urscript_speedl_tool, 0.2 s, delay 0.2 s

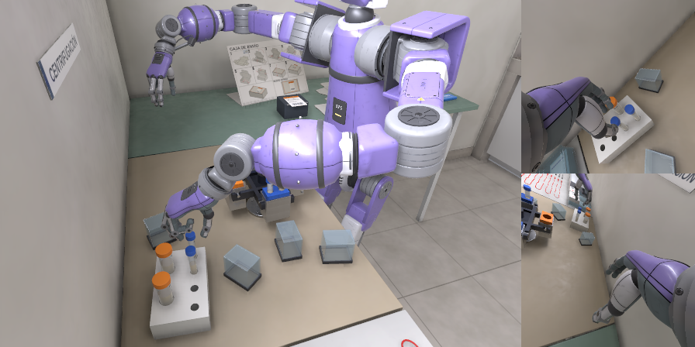R -316 404 1045, 0 100 0, -27 0 -96, 81, tips 15 -1 125, 24 95 126, 6 95 125, -10 40 66. L -144 490 498, 0 100 0, 100 0 1, 33, tips 15 -23 124, 24 -71 126, 7 -71 126, -10 -40 66. Base. Camera 657, 0 56 83, 100 0 0

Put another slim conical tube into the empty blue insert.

speedl(in_tool([0.000, 0.000, 0.000, 0.00, 0.00, 0.00]), a=5) # right
rq_move(39) # right
set_thumb([0.000, 0.000, 0.000]) # right
set_index([0.000, 0.000, 0.000]) # right
set_middle([0.000, 0.000, 0.000]) # right
set_ring([0.000, 0.000, 0.000]) # right
speedl(in_tool([-0.003, -0.002, 0.024, -0.01, 0.01, 0.00]), a=5) # left
rq_move(168) # left
set_thumb([0.000, 0.000, 0.000]) # left
set_index([0.000, 0.000, 0.000]) # left
set_middle([0.000, 0.000, 0.000]) # left
set_ring([0.000, 0.000, 0.000]) # left
set_base([0.000, 0.000, 0.00])
